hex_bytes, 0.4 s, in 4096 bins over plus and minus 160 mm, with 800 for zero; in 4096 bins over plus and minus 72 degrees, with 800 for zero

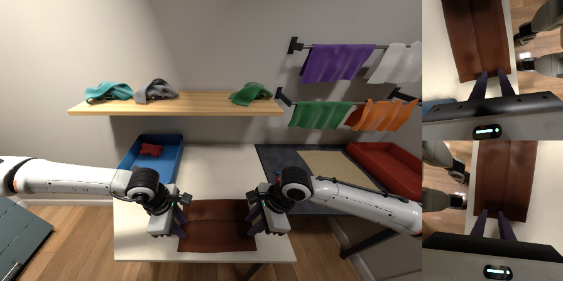R 137 533 205, -23 97 2, 2 -2 100, 31. L -99 533 199, 22 98 1, 0 2 -100, 31. Base. Head 0 38. Camera 576, 0 61 79, 100 0 0

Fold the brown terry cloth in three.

7F97EB81D8197FF808C177F881881B7E88027FAC1A800800800800800
